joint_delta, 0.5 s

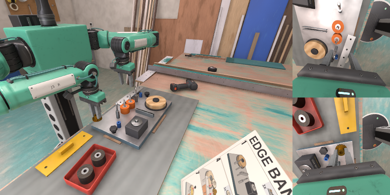R joints 86 42 -91 126 85 -88 -6, 440 -139 917, 0 0 -100, -100 1 0, 22. L joints 90 31 -86 121 -88 100 -3, 448 95 979, 0 11 -99, -100 4 0, 53. Torso joints 599. Base. Camera 891 -487 1317, -41 75 -51, 88 48 -1

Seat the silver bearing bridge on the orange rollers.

R462472471484445527517478 L540461337554454492539506 T496 B500500500
